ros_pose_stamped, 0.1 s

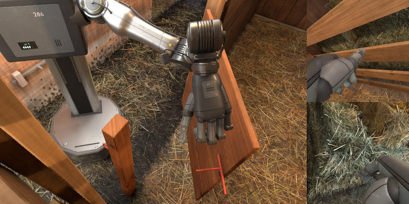R 568 -452 1289, 0 0 -100, 100 0 0, 114, tips 18 -13 147, 25 124 148, 5 125 149, -15 125 145, -33 123 122. L 690 505 1214, 5 2 -100, -100 3 -4, 0, tips 76 -114 95, 27 -82 117, 6 -85 124, -15 -79 118, -36 -70 101. Camera 936 312 1710, -57 15 -81, 20 98 4
right_pose: {position: {x: 0.5684, y: -0.4516, z: 1.2895}, orientation: {x: -0.707, y: -0.707, z: 0.001, w: 0.001}}
right_gripper: {position: 0.1142}
right_thumb: {thumb_x: 0.0177, thumb_y: -0.0126, thumb_z: 0.1470}
right_index: {index_x: 0.0251, index_y: 0.1241, index_z: 0.1484}
right_middle: {middle_x: 0.0047, middle_y: 0.1246, middle_z: 0.1491}
right_ring: {ring_x: -0.0149, ring_y: 0.1251, ring_z: 0.1447}
right_little: {little_x: -0.0334, little_y: 0.1229, little_z: 0.1224}
left_pose: {position: {x: 0.6900, y: 0.5049, z: 1.2141}, orientation: {x: -0.697, y: 0.716, z: -0.009, w: 0.023}}
left_gripper: {position: 0.0000}
left_thumb: {thumb_x: 0.0764, thumb_y: -0.1141, thumb_z: 0.0947}
left_index: {index_x: 0.0268, index_y: -0.0817, index_z: 0.1172}
left_middle: {middle_x: 0.0059, middle_y: -0.0850, middle_z: 0.1239}
left_ring: {ring_x: -0.0148, ring_y: -0.0791, ring_z: 0.1178}
left_little: {little_x: -0.0363, little_y: -0.0703, little_z: 0.1013}

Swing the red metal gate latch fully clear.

right_pose: {position: {x: 0.5682, y: -0.4512, z: 1.2897}, orientation: {x: -0.707, y: -0.707, z: 0.000, w: 0.000}}
left_pose: {position: {x: 0.6917, y: 0.5218, z: 1.1569}, orientation: {x: -0.682, y: 0.729, z: -0.023, w: 0.057}}
left_thumb: {thumb_x: 0.0765, thumb_y: -0.1131, thumb_z: 0.0947}
left_index: {index_x: 0.0268, index_y: -0.0789, index_z: 0.1150}
left_middle: {middle_x: 0.0060, middle_y: -0.0812, middle_z: 0.1214}
left_ring: {ring_x: -0.0148, ring_y: -0.0761, ring_z: 0.1153}
left_little: {little_x: -0.0361, little_y: -0.0685, little_z: 0.0992}
